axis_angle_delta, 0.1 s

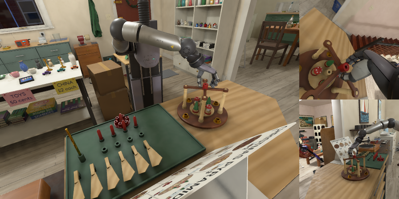R 502 168 169, 2 1 -100, 30 95 2, 38, tips 12 14 105, 18 64 105, 3 65 105, -11 65 102. Base. Camera 1015 -211 485, -82 17 -54, 25 97 -7

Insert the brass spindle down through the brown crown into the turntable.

position: -0.1 -0.3 1.6; gripper: 3.8; thumb: 0.0 0.0 0.0; index: 0.0 -0.1 0.0; middle: 0.0 0.0 0.0
base: 0.0 0.0 0.0
